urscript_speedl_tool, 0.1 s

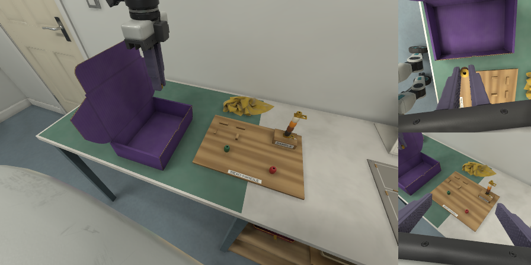R 298 128 135, -21 63 74, 98 10 19, 128. L -118 259 439, 1 100 0, 29 0 96, 16. Base. Head 27 47. Camera 556, 0 73 68, 100 0 0

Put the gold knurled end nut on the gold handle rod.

speedl(in_tool([0.000, 0.000, 0.000, 0.00, 0.00, 0.00]), a=5) # right
rq_move(0) # right
speedl(in_tool([0.178, -0.047, -0.158, -0.02, 0.08, -0.47]), a=5) # left
rq_move(254) # left
set_base([0.000, 0.000, 0.00])
set_head([0.00, 0.00])
